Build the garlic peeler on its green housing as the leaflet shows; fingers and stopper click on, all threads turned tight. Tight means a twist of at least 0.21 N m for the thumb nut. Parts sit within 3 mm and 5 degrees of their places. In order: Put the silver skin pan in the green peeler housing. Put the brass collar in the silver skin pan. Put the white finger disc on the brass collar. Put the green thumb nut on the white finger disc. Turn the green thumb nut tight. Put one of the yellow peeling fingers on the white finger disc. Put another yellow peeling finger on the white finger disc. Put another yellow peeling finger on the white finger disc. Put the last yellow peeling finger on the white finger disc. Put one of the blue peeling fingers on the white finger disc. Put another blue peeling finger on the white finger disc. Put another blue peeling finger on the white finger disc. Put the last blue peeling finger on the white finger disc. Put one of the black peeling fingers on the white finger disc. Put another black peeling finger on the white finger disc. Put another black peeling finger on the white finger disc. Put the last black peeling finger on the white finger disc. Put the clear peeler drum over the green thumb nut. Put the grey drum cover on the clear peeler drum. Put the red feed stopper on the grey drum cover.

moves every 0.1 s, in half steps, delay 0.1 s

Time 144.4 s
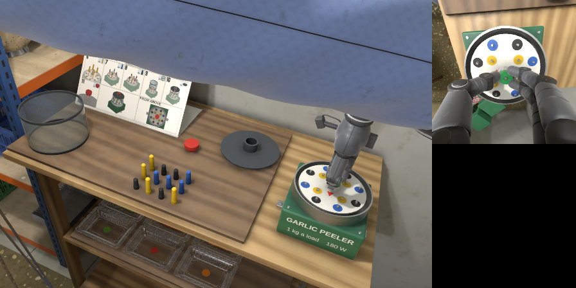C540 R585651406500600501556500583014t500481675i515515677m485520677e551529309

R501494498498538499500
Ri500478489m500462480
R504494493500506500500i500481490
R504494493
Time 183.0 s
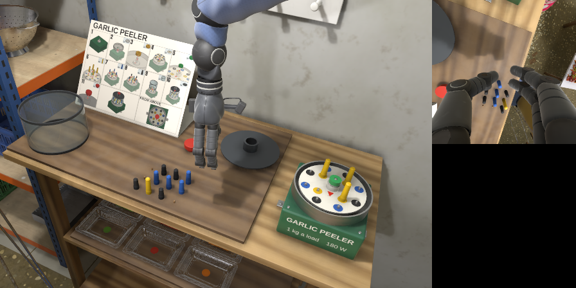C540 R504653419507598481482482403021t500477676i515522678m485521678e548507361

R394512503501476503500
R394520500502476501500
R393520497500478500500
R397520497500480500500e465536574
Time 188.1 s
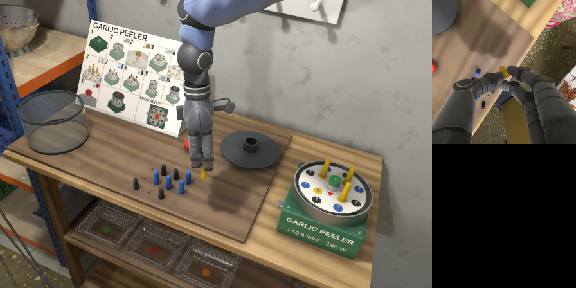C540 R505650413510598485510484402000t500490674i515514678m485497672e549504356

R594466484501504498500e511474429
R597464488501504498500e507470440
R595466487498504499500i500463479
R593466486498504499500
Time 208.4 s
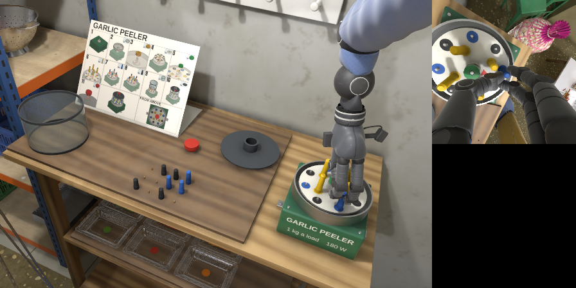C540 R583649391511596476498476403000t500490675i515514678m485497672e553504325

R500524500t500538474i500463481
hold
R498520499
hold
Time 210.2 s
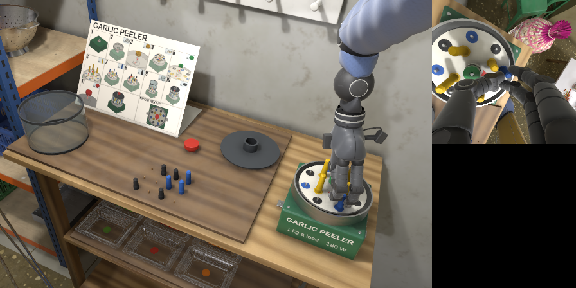C540 R583650391511597476498476403000t500490675i515519681m485500673e553505325

Rt500492500i500506499m500513502
R497488501500506500500t500491502i500505499m500517505
R496476500500512500500t500491502i500502499m500516504
R492464502501520498500i500499499m500511503e499486506
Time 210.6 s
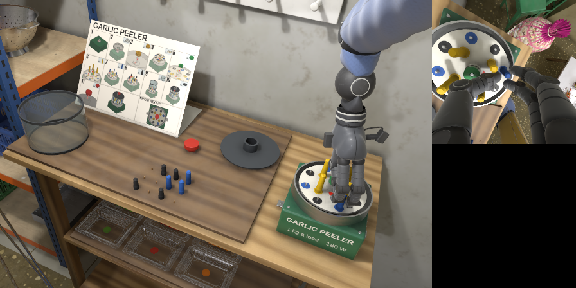C540 R584649391510597476495476403013t500482675i515524679m485512676e553505325

R486456504501528498500t500496501e499484502
R480454508500532500500m500504501
R474458511501534503500i500499500
R466466516502536501500
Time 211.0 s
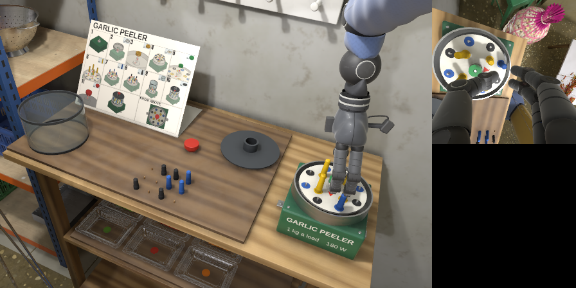C540 R581640393506597475475477406021t500478676i515523678m485520678e553501324

R458474519502536501500
R450482521502536501500e500498513
R442486524500536500500e499484524
R434492531500536500500e498488529
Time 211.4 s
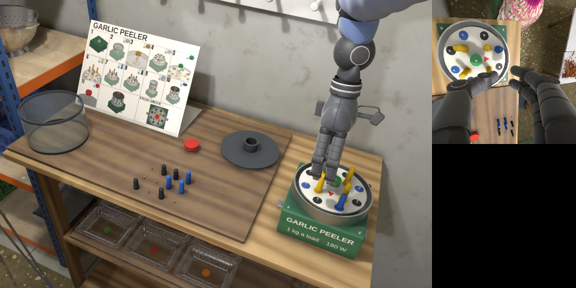C540 R572636397499597476450479416022t500477676i515522678m485521678e553500325

R426502533502536501500
R419510536502536501500
R413516535502536501500
R409522540502534501500
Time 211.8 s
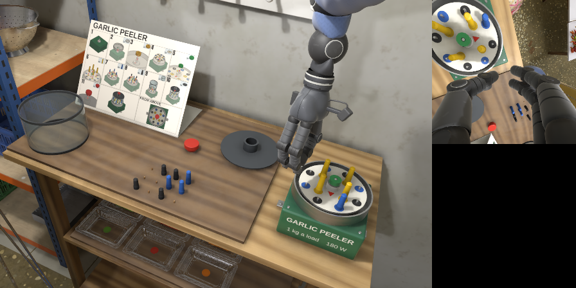C540 R555637405493597478430479432022t500477676i515522678m485521678e553500329

R408526542502532501500e501530528
R408530542502532501500
R409530540503534499500
R412532537503534499500
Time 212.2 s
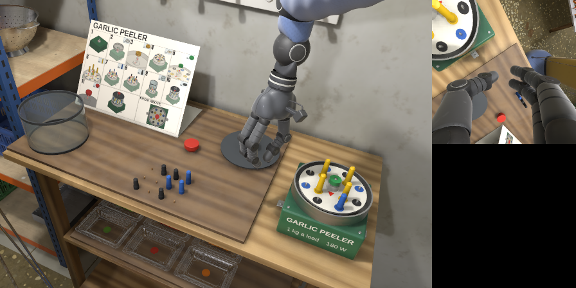C540 R536644414488598481415480452022t500477677i515522678m485521678e553506335

R415530536503536499500
R416532535502536501500e497540528
R415530536502536501500e495540531
R413530540503534499500e494540528
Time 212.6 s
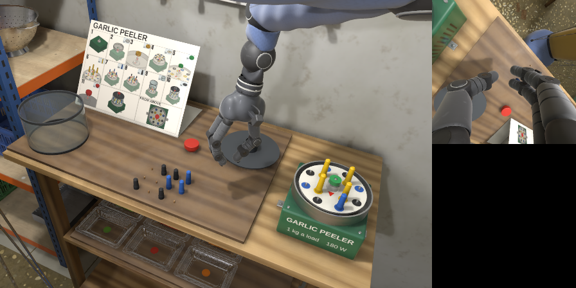C540 R518651422485598486405481476022t500477677i515522678m485521678e552515341

R414532538503534499500
R419540534501534498500
R429544530501534498500
R449544520502530501500e491562504
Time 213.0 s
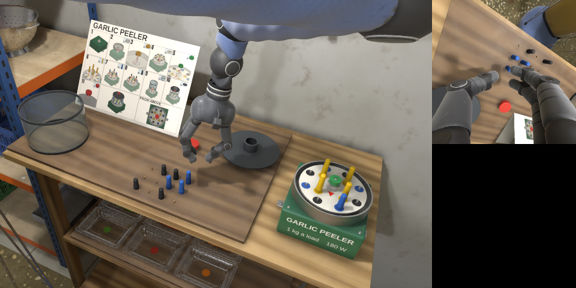C540 R500660430483598490401483501022t500477677i515522678m485521678e550525349

R472540510502526501500e494554490
R487532502503518499500e497538485
R495520502503510499500e498522492
R498510499
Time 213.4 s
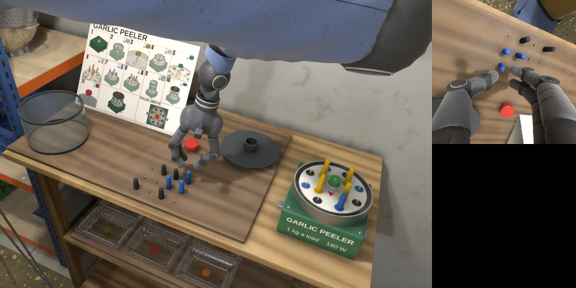C540 R495668433482598494403483518022t500477677i515522678m485521678e549535350

hold
hold
hold
hold
R496510500
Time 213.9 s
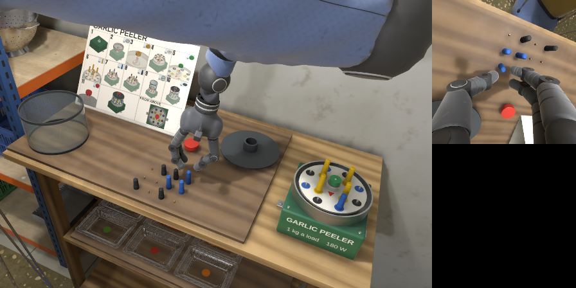C540 R495669432482598495403483518022t500477677i515522678m485521678e549536349

R496524500
R496530498
R498526499t500504500i500495500m500497500
R497516501t500505500i500494500m500496500
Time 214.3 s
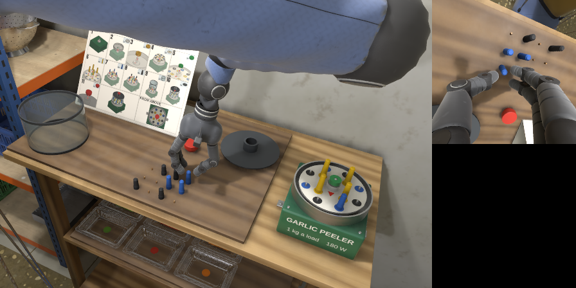C540 R495674432482598494403483518022t500477677i515522678m485521678e548539350

R497506501t500505500i500494500
Rt500505500i500494499m500496500
R496498500t500505500i500494499m500496500
Rt500505500i500495500m500496500
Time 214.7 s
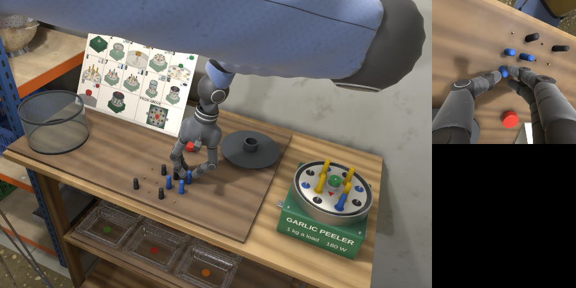C540 R495676432482598495403483518010t500483677i515515678m485517678e547541350

Rt500499500i500501500m500496500
Rt500499500i500500499m500496501
Ri500500499m500496500
Rm500495500
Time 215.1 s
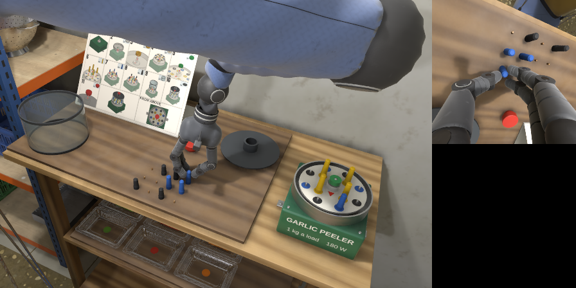C540 R495676432482598495403483518008t500484677i515515678m485512678e547541350

Rt500502500m500499500
Rt500517492i500487495m500488495
Rt500532482i500475488m500477488
Rt500540473i500466481m500470481
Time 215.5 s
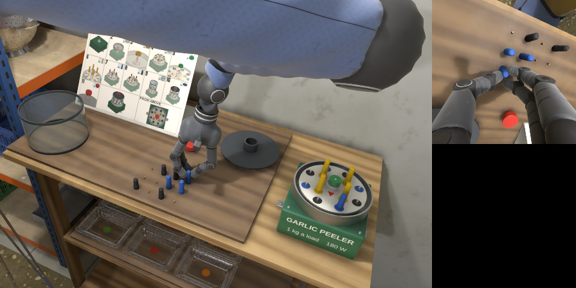C540 R495676432482598495403483518000t500488676i515515678m485505676e547541350

Rt500536476i500465481m500478486
R498488499i500464481
R498472499i500463480
R511454497500498500500
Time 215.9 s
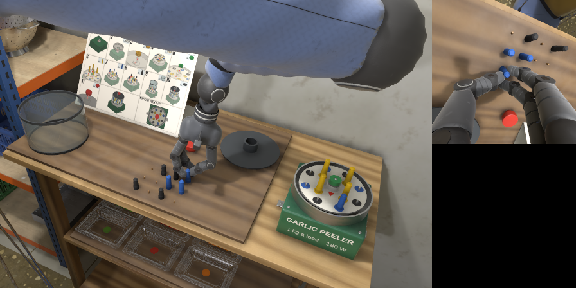C540 R495675432482598495403483518000t500490674i515515678m485498672e548540350

R535440489498496499500
R560438480498496499500e515450463
R578444476500494500500e515446454
R587450472500494500500
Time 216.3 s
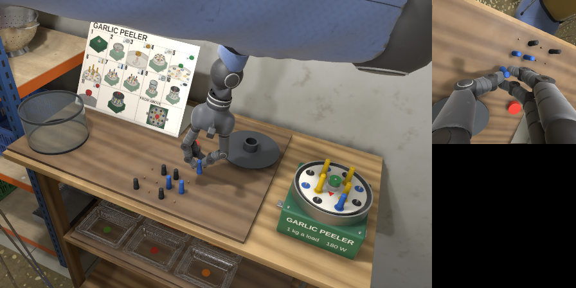C540 R504663429482598494403483516000t500490674i515515678m485498672e550532344

R589450473498494499500
R590450475498494499500
R591450474498494499500t500534478
R589452473500494500500
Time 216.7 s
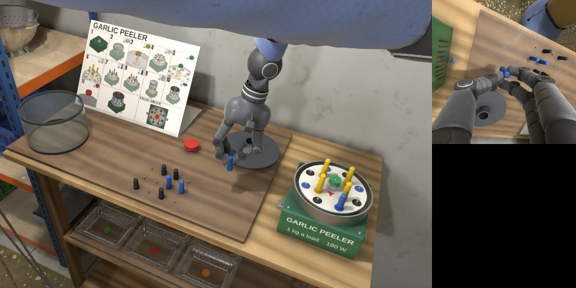C540 R525653424482598493402483511000t500490674i515515678m485498672e552523334

R589452473500494500500e503462468
R589452473498496499500
R590450475498494499500
R589452473498494499500e501446494
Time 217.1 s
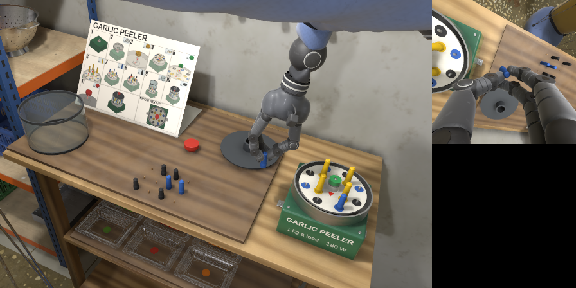C540 R545643417482598493402483507000t500490674i515515678m485498672e553515326

R589452473499494497500e500444496
R581462475499496497500i500462479e499466497
R566486478498496499500
R545504488500494500500
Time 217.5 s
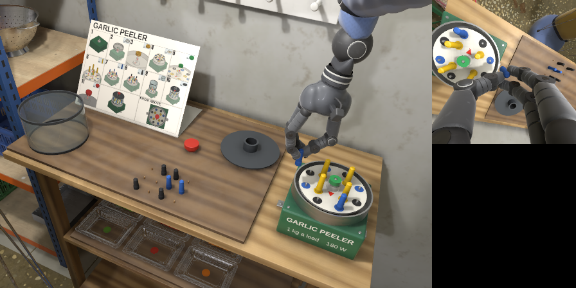C540 R564635412482598492402483503000t500490674i515515678m485498672e553505323

R519518494
R501516498499500497500
R496506500
hold
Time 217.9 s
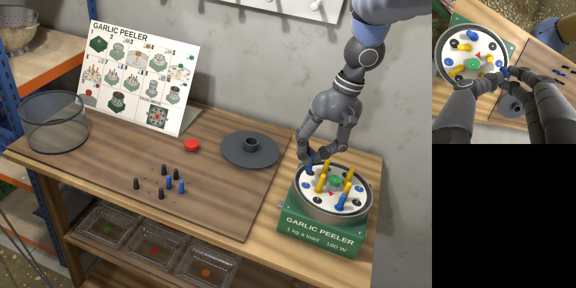C540 R568638410483598491402483502000t500490674i515515678m485498672e553506324

Rt500533479i500462478
hold
hold
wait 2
R503512495500500504500
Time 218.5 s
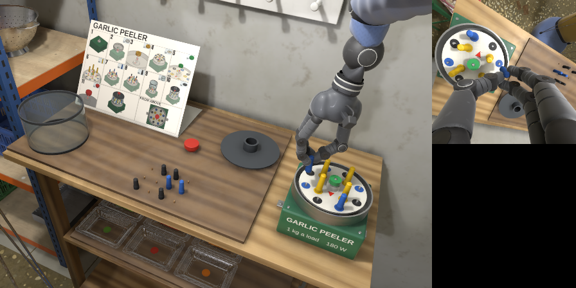C540 R568638410483598491401483502000t500490674i515515678m485498672e553506324

R507528490498500508500
R506538494499500506500
R501536498
R496528500
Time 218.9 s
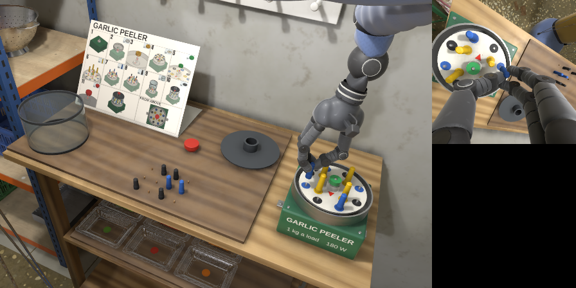C540 R570644409479597491402479502000t500490674i515515678m485498672e553510326

R494516499
R496506500
hold
hold
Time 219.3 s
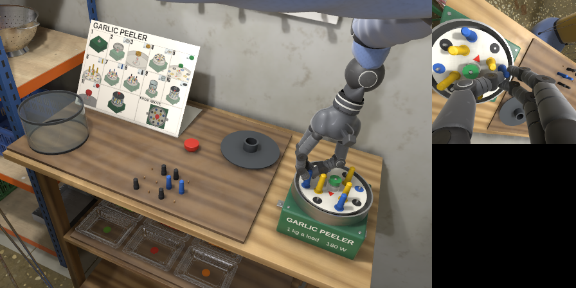C540 R570649409479597491402479502000t500490674i515515678m485498672e553513327

R498516499t500533480i500461477
R497534496
R497528496t500535476i500465482
hold
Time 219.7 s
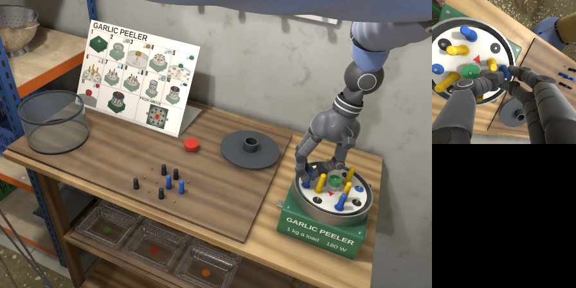C540 R570651409479597491402479502000t500491673i515516677m485498672e553514328

hold
hold
R493512496
R493504496e501500498
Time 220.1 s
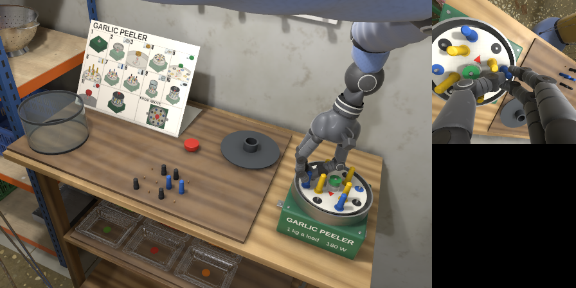C540 R570651409479597490402479502000t500493672i515517678m485499672e553514329

R494496499
R492488498
R494488499
hold
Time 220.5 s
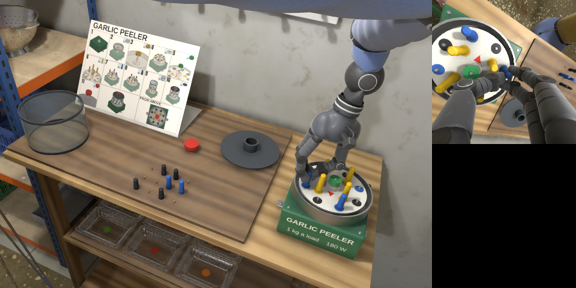C540 R570650409479597490402479502000t500492673i515516678m485499672e553513328

hold
R494492499t500518490i500481492m500490494
R494494499t500501500i500500501m500499500
Rt500499500i500502500m500501500
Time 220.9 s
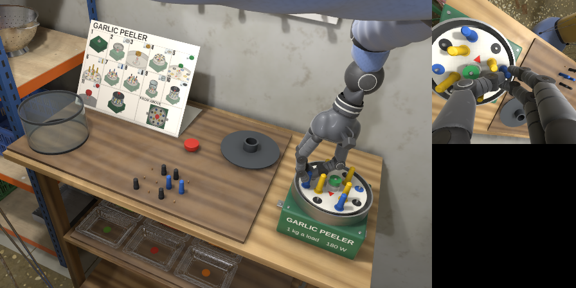C540 R570650409479597491402479502000t500492673i515516679m485499672e553513327

Rt500498499i500503499m500503500
R496498498t500498499i500503499m500504500
R496496498t500494500i500506499m500514502
R496480498t500493502i500504500m500517504
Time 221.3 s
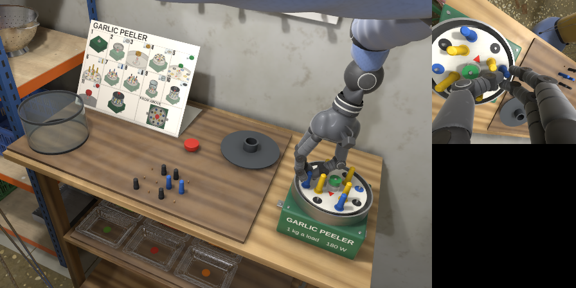C540 R570650409479597491402479502000t500488673i515519678m485501672e553513327

R496462500t500491503i500501500m500515504
R479446505500498500500m500510503
R457442509500496500500m500506502
R429468514499494497500e500486500
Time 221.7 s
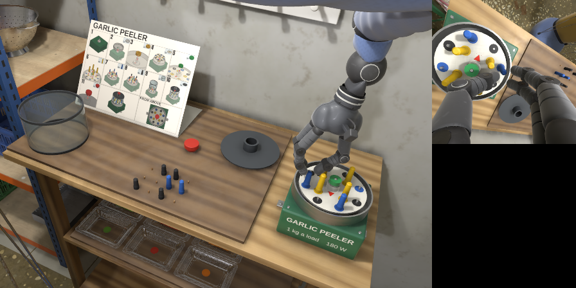C540 R568643409479597491402479501018t500479676i515522678m485517677e553509325

R405502517498494499500m500502501e501504512
R394522521500494500500e500516516
R396526522500496500500
R395530519500496500500
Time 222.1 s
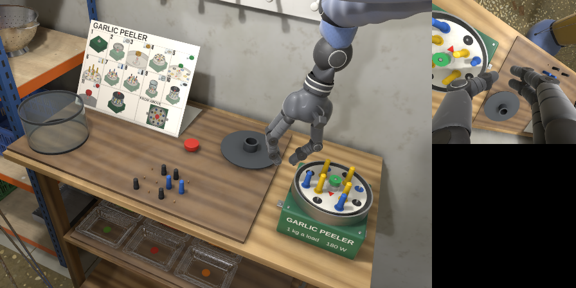C540 R550642413481598490402481497021t500478676i515521678m485521678e553508325

R397528520500494500500
R397526520502494501500
R394526521502496501500e497526535
R394528521500496500500e495526543
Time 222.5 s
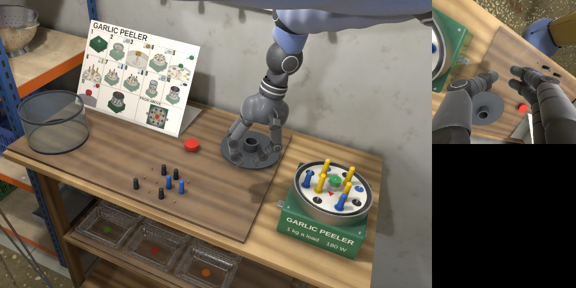C540 R528648417482598489402481493021t500478676i515521678m485521678e553514331

R397528520500496500500e494528545
R397528520501494498500e493532548
R397528520501494498500e490536553
R396528522500496500500e487538559
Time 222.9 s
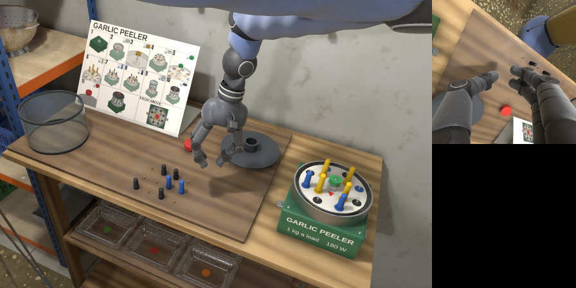C540 R506655422484598489402483489021t500478676i515521678m485521678e552519342

R399530519502496501500e485536558
R413536515502494501500
R433540512
R460536506500498500500
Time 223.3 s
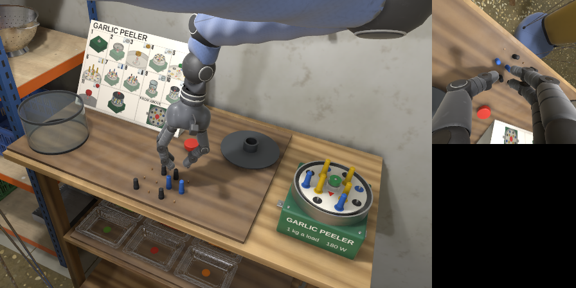C540 R486662426485598489403483485021t500478676i515521678m485521678e549527356

R485528503
R496514500
hold
hold
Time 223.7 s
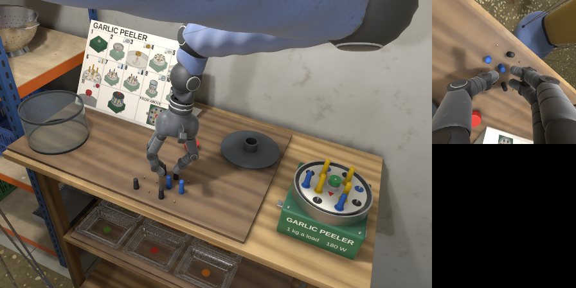C540 R481669427485598488403483485021t500478676i515521678m485521678e547532360

R497498501
hold
hold
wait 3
R498498499
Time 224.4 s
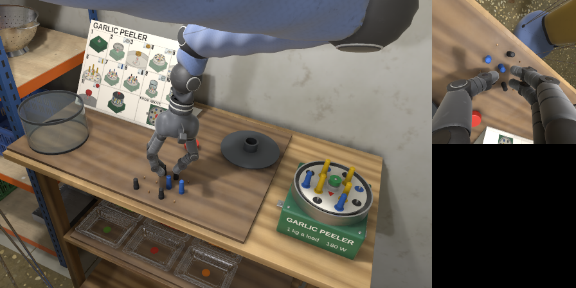C540 R481669427485598488403483485021t500478676i515521678m485521678e547532359

hold
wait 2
R497512501
R497524501
R496528498
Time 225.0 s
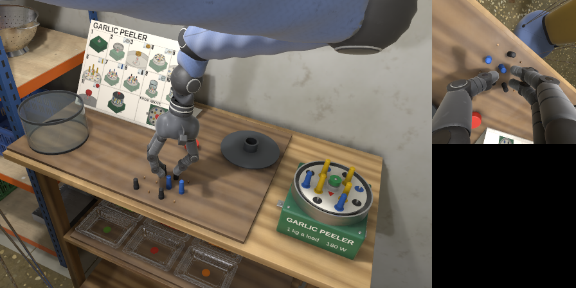C540 R481671427485598488403483485021t500478676i515521678m485521678e547533359

R498526499t500503500i500495500m500496500
R497518501t500504500m500495500
Rt500504500i500494500m500495500
R496500500t500504500i500494500m500495500
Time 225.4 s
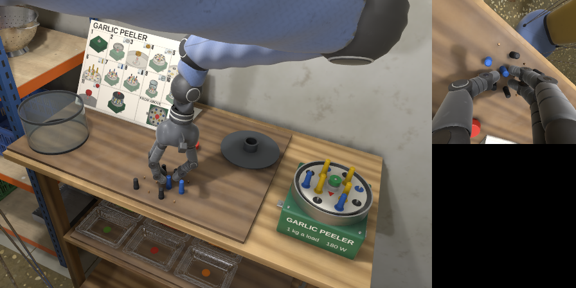C540 R481676427485598488403483485014t500481676i515518678m485518678e546537360

Rt500504500i500494500m500495500
Rt500504500i500494500m500495500
Rt500499500i500499499m500495500
Ri500500499m500495500
